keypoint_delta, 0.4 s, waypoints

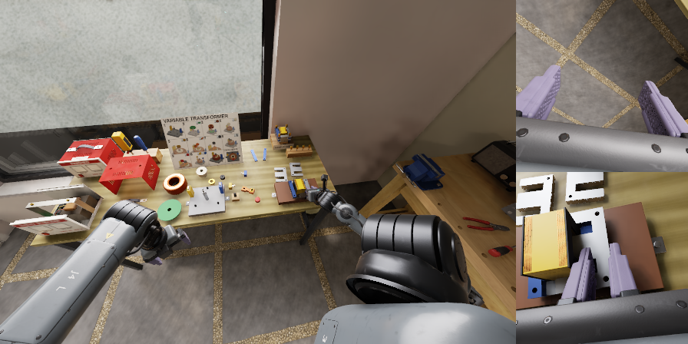R 270 761 480, -10 68 73, 99 0 13, 20. L -296 640 155, 0 100 1, 78 -1 63, 94. Base. Head -58 52. Camera 1671, 0 79 62, 100 0 0

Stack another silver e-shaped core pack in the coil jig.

R505480505500500500500500500 L500499500 B500500500
